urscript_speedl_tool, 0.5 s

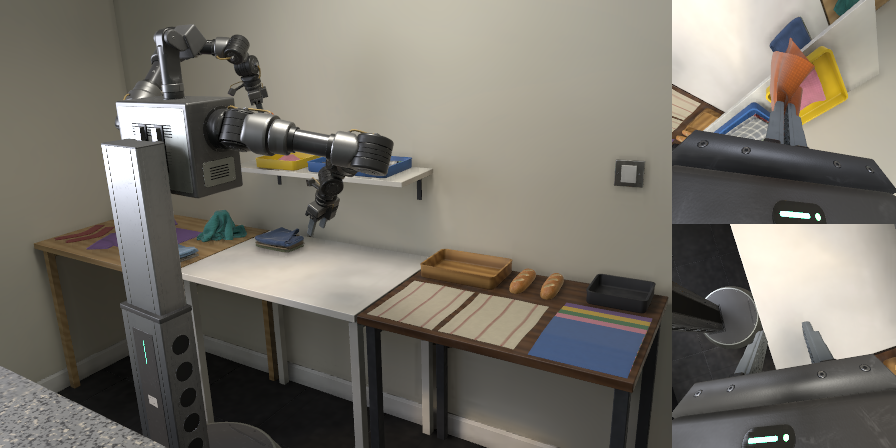R -97 585 1924, -28 85 44, 64 -17 74, 50. L -300 264 2381, 18 96 23, -10 -22 97, 4. Base. Camera 1645, -2 29 96, 100 6 0

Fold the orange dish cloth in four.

speedl(in_tool([0.000, 0.000, 0.000, 0.00, 0.00, 0.00]), a=5) # right
rq_move(139) # right
speedl(in_tool([-0.049, 0.077, 0.012, -0.05, -0.04, 0.42]), a=5) # left
rq_move(241) # left
set_base([0.000, 0.000, 0.000])
